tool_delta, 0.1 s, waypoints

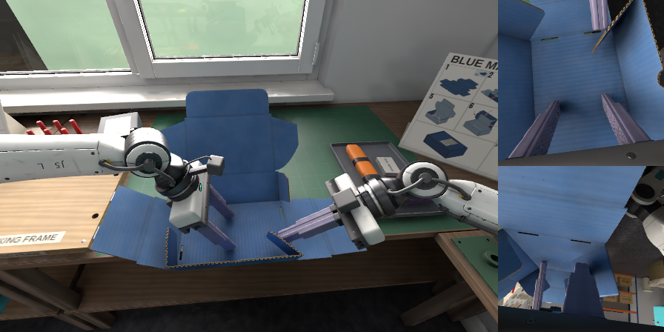R 77 420 232, -82 57 -8, 9 0 -100, 0. L -48 451 268, 41 91 4, 9 0 -100, 70. Base. Head -5 43. Camera 1229, 0 69 73, 100 0 0

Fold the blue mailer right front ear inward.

R499520528500500500500 L495500508500499500501 B500500500 E498500
